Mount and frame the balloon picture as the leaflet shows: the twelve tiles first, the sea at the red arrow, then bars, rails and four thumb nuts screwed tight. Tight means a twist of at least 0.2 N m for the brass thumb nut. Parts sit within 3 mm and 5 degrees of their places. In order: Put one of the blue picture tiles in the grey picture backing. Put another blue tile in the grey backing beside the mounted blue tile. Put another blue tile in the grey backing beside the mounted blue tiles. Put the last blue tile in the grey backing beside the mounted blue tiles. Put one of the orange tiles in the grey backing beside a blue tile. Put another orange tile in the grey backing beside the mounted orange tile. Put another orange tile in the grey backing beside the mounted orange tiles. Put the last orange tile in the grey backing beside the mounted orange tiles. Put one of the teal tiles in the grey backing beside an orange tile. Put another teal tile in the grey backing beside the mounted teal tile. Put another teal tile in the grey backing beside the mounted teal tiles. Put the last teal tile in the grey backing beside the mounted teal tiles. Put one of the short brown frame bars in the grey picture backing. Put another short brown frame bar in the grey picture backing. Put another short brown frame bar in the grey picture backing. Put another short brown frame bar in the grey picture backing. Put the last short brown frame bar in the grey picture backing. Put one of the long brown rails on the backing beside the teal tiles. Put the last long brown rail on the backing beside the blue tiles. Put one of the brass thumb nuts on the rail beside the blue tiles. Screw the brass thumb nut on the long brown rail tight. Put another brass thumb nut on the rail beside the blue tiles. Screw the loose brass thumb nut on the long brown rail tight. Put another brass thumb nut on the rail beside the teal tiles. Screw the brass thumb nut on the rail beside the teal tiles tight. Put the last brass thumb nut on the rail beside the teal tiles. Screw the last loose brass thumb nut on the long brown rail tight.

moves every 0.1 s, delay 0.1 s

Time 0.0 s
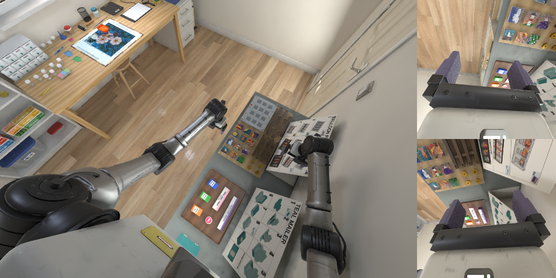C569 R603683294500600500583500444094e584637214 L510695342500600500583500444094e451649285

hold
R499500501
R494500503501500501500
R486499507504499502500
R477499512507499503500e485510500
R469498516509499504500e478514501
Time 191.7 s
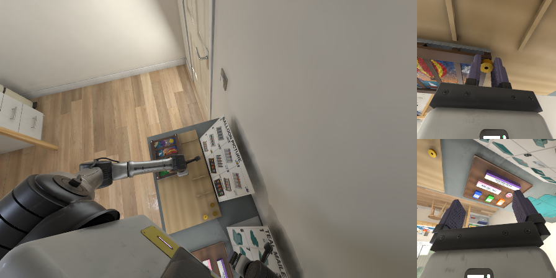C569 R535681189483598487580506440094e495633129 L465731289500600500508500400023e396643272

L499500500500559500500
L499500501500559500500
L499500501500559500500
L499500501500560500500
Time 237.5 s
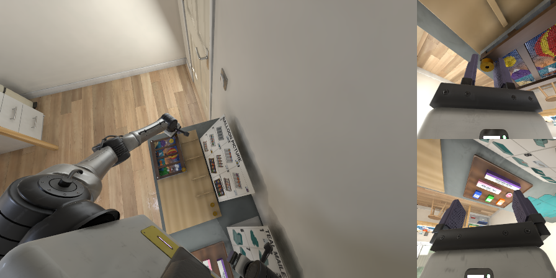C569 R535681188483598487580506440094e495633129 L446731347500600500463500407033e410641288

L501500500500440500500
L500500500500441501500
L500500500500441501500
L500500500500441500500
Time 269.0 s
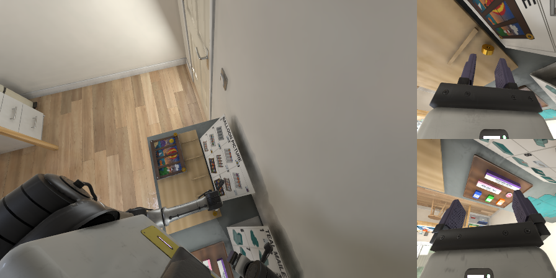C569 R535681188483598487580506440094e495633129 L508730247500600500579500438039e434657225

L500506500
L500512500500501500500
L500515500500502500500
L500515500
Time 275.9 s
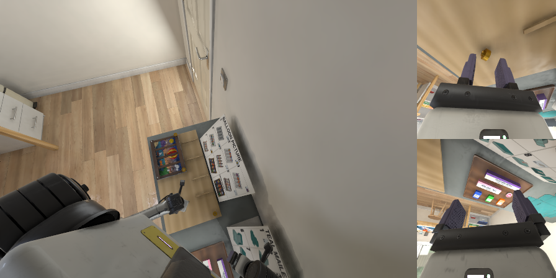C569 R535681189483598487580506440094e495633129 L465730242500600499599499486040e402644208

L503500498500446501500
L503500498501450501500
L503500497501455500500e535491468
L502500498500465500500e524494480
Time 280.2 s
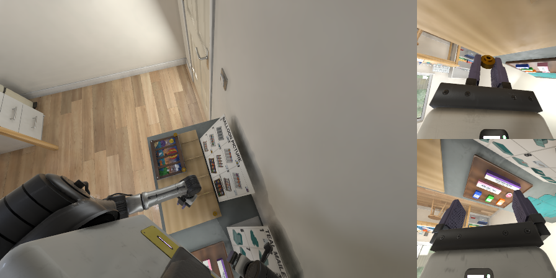C569 R535681189483598487580506440094e495633129 L466724241454575453572500430023e416656241

L498501505491530511500e529505531
L499504504493527510500e528502540
L498516506495524510500e533501534
L499526506497519509500
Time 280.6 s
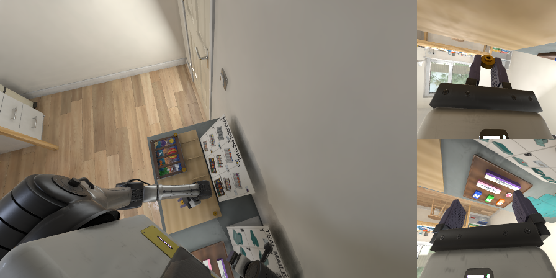C569 R535681189483598487580506440094e495633129 L465726243427561470539501408023e429657254

L500526502498511505500
L500520500
L499511501
hold
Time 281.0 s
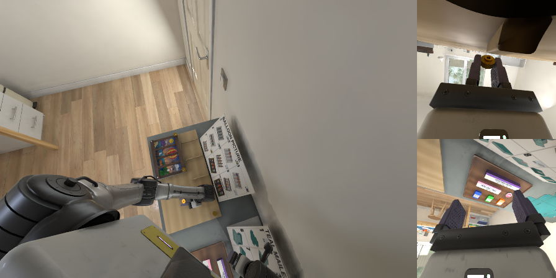C569 R535681189483598487580506440094e495633129 L465735244421557476529500404023e438658255

hold
hold
L500500500500500500515
hold
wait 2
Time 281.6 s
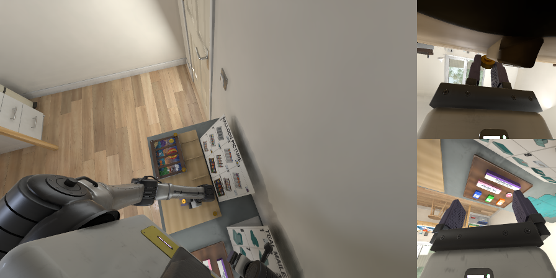C569 R535681188483598487580506440094e495633129 L465735244422557476529500404023e438658255

hold
hold
L500497500
L500485500500498499500
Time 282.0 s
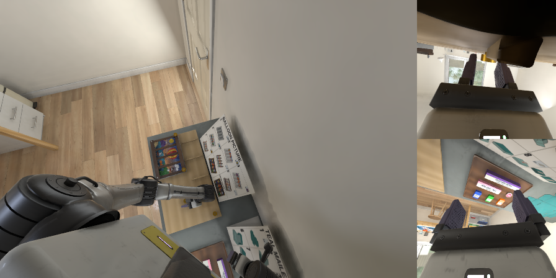C569 R535681189483598487580506440094e495633129 L465735244422557476529500404038e437658255

L500476499501493497500
L502477497505476489500
L504485496511460482500
L505494497516451480500
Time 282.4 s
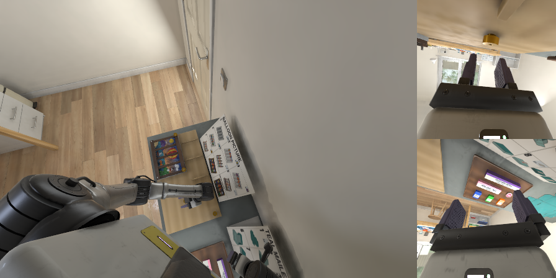C569 R535681188483598487580506440094e495633129 L467727243435567463550501413038e422657252

L506500498520448481500
L508503500523448485500
L506503502525448489500
L505503504527447494500
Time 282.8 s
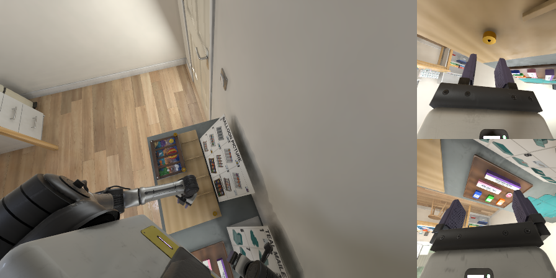C569 R535681189483598487580506440094e495633129 L469726243484589458595502468038e404652236

L503502504527448498500
L501503504525453503500
L500504504521461505500
L500508504515473505500
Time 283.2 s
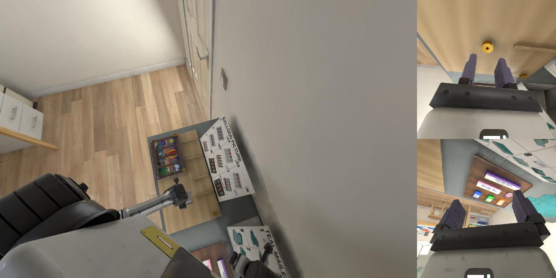C569 R535681188483598487580506440094e495633129 L470728244503599489593501536038e404647213

L500511502508484503500
L500509501504493502500
hold
hold
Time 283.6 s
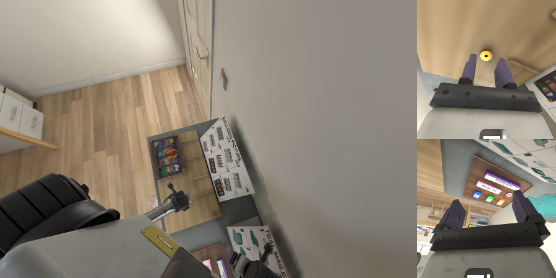C569 R535681189483598487580506440094e495633129 L470731245500600500584500554038e408647208

hold
L499506500
L499512500e500503506
L499515500
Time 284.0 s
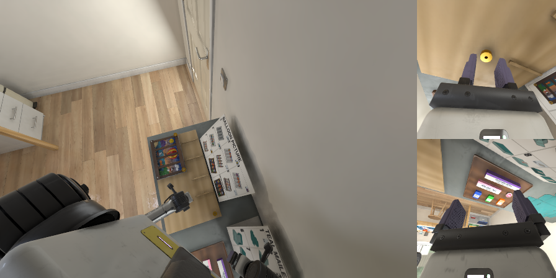C569 R535681188483598487580506440094e495633129 L470733245500600500584500554038e408647209

L499516500
L500514499
L500510500
L500505501
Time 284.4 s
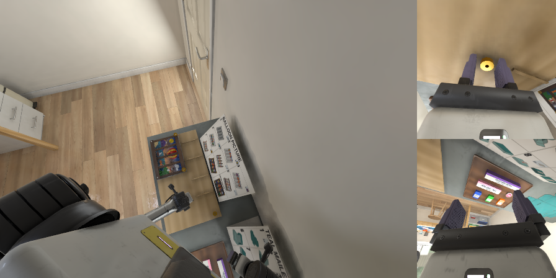C569 R535681188483598487580506440094e495633129 L469739245500600500584500554038e410648210

hold
hold
hold
L500500500500500500462
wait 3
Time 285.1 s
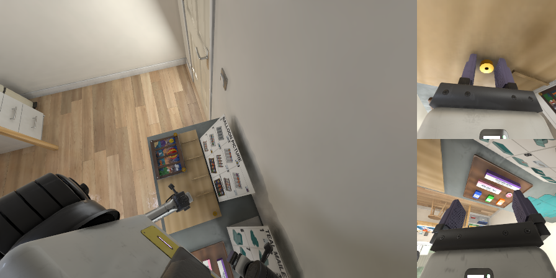C569 R535681188483598487580506440094e495633129 L469739245500600500584500554038e410649211

hold
hold
hold
hold
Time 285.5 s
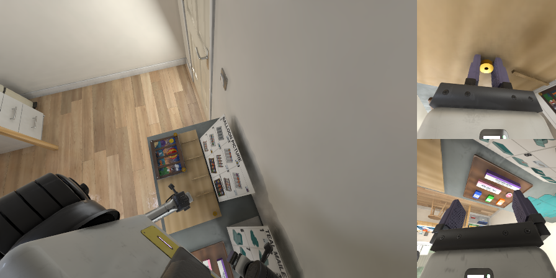C569 R535681189483598487580506440094e495633129 L469739245500600500584500554024e410649211

L500493500
L500480500
L494469508500495500500
L484465523500485500500
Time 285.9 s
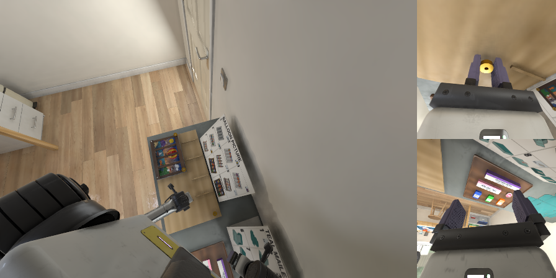C569 R535681188483598487580506440094e495633129 L469732246500600500583500556024e407647208

L473472540500476500500e488495500
L466485551500469500500e493499507
L462496557500465500500e500504511
L462499558500464500500e505507513
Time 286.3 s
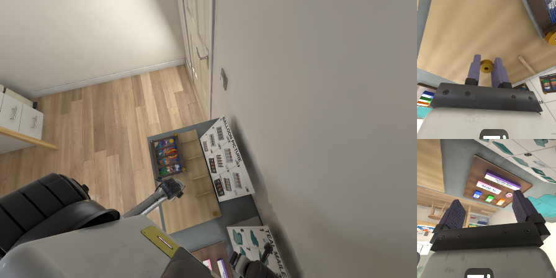C569 R535681189483598487580506440094e495633129 L456725265500600500554500584024e405646210

L462500557500465500500e508509516
L461500558500465501500e510510520
L461500558501465501500e512512525
L462499557501465501500e512512529
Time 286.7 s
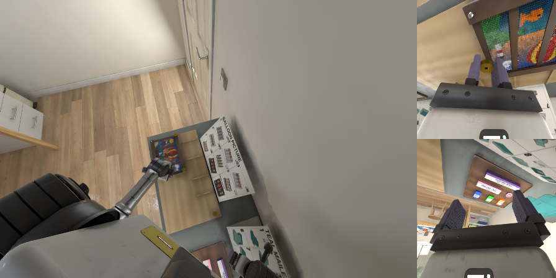C569 R535681189483598487580506440094e495633129 L440725288500600500506500600024e408651218

L462500557500464500500e513512534
L461500558500464500500e513511539
L461499558500465500500e512509544
L462499557500465501500e511506548
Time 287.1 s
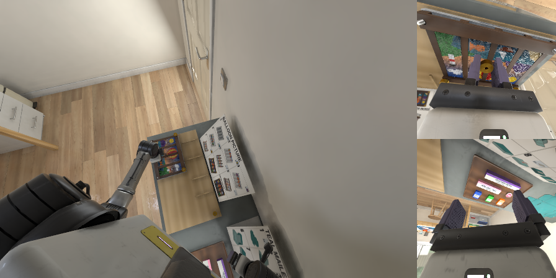C569 R535681189483598487580506440094e495633129 L423725311501600500457501590024e413655234

L464500554500467501500
L468501549501470501500
L475504537501477501500
L484508524500485501500
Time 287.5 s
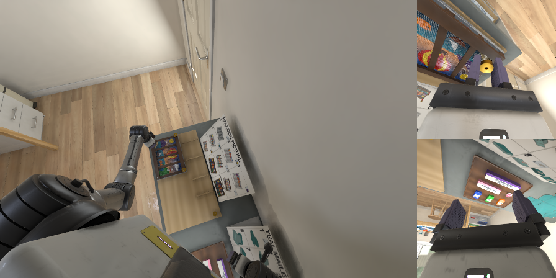C569 R535681189483598487580506440094e495633129 L410726331501600500423501564024e417655253

L492508512500493501500
L497505504
hold
hold
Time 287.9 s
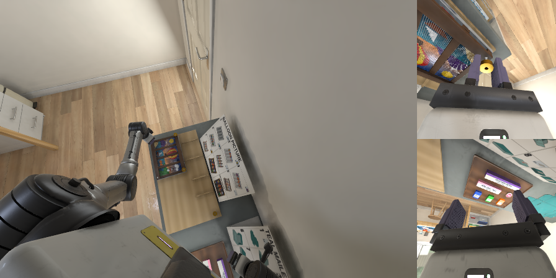C569 R535681188483598487580506440094e495633129 L408728334500600500419500559024e417655257

hold
hold
L501502501
L501504501
L501505501
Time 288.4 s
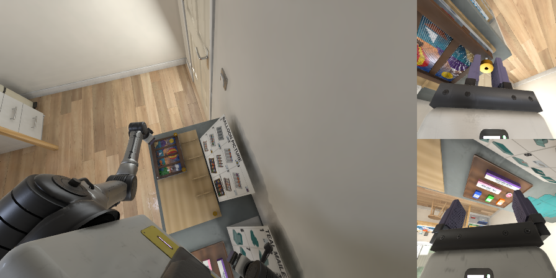C569 R535681189483598487580506440094e495633129 L408729334500600500419500559024e417655258

L500505500
L500506500
L500505500
hold
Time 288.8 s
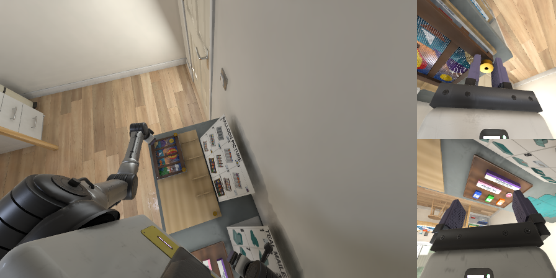C569 R535681189483598487580506440094e495633129 L408731334500600500419500559024e418655259

L500500500
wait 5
L500500500500523500500
L500500500500547500500
L500500500500559500500
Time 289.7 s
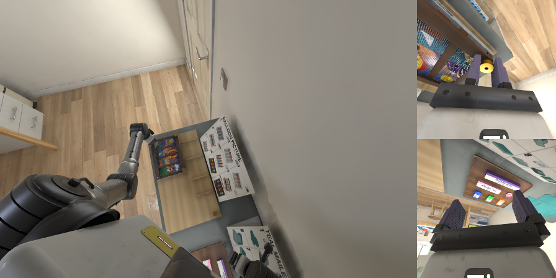C569 R535681188483598487580506440094e495633129 L408731334500600500433500574024e414654259

L500500500500560500500
L500500500500560500500
L501500500500559500500e471487508
L501500500500559500500
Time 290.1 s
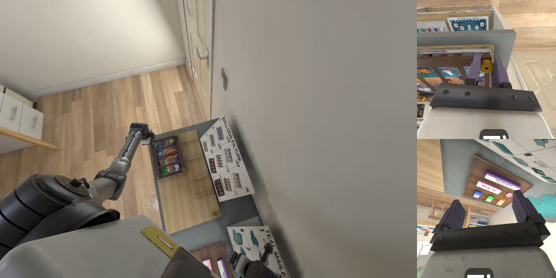C569 R535681189483598487580506440094e495633129 L408731334500600500512500599024e402649261

L500500500500559500500
L500500500500559500500
L500500500500560500500
L500500500500560500500
